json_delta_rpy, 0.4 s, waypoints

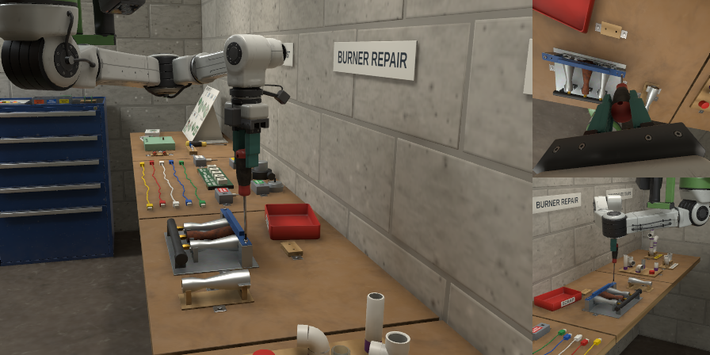R 723 -13 245, 0 0 -100, 40 -92 0, 31. Base. Camera 476 -1125 481, 25 94 -23, 97 -25 1

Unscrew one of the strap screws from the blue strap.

{"arm": {"position": {"x": 1.2, "y": -2.1, "z": -3.1}, "rotation": {"roll": 0.0, "pitch": 0.1, "yaw": -36.3}, "grip": 0.00}, "base": {"forward": -0.1, "left": 0.0, "turn_left": 0.0}}
